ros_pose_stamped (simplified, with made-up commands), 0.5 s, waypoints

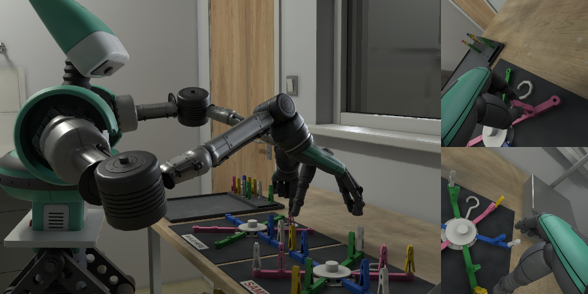R 523 -285 187, 0 0 -100, 100 0 0, 96, tips 15 -12 123, 21 106 124, 4 106 125, -13 107 122, -28 104 102. L 580 153 79, 0 4 -100, -21 -98 -4, 0, tips 15 -38 124, 16 -58 125, 7 -45 63, -10 -43 56, -22 -42 51. Base. Camera 187 -1243 441, 14 98 -13, 99 -14 -2
right_pose: {position: {x: 0.5232, y: -0.2853, z: 0.1865}, orientation: {x: -0.707, y: -0.707, z: 0.000, w: 0.001}}
right_gripper: {position: 0.0960}
right_thumb: {thumb_x: 0.0149, thumb_y: -0.0120, thumb_z: 0.1231}
right_index: {index_x: 0.0211, index_y: 0.1056, index_z: 0.1242}
right_middle: {middle_x: 0.0039, middle_y: 0.1063, middle_z: 0.1253}
right_ring: {ring_x: -0.0125, ring_y: 0.1067, ring_z: 0.1216}
right_little: {little_x: -0.0282, little_y: 0.1044, little_z: 0.1022}
left_pose: {position: {x: 0.5801, y: 0.1533, z: 0.0794}, orientation: {x: -0.994, y: 0.107, z: 0.004, w: 0.019}}
left_gripper: {position: 0.0000}
left_thumb: {thumb_x: 0.0152, thumb_y: -0.0379, thumb_z: 0.1237}
left_index: {index_x: 0.0158, index_y: -0.0581, index_z: 0.1252}
left_middle: {middle_x: 0.0067, middle_y: -0.0449, middle_z: 0.0628}
left_ring: {ring_x: -0.0103, ring_y: -0.0428, ring_z: 0.0556}
left_little: {little_x: -0.0219, little_y: -0.0416, little_z: 0.0510}
base: {forward: 0.0000, left: 0.0000, turn_left: 0.000}

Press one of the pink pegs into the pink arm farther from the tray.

right_pose: {position: {x: 0.5239, y: -0.2849, z: 0.1866}, orientation: {x: -0.707, y: -0.707, z: 0.001, w: 0.001}}
left_pose: {position: {x: 0.5799, y: 0.1529, z: 0.0824}, orientation: {x: -0.994, y: 0.108, z: 0.007, w: 0.018}}
left_gripper: {position: 0.0002}
left_thumb: {thumb_x: 0.0192, thumb_y: -0.0663, thumb_z: 0.1099}
left_index: {index_x: 0.0218, index_y: -0.0292, index_z: 0.1102}
left_middle: {middle_x: 0.0066, middle_y: -0.0448, middle_z: 0.0626}
left_ring: {ring_x: -0.0104, ring_y: -0.0431, ring_z: 0.0552}
left_little: {little_x: -0.0211, little_y: -0.0407, little_z: 0.0519}
base: {forward: 0.0001, left: 0.0000, turn_left: 0.000}
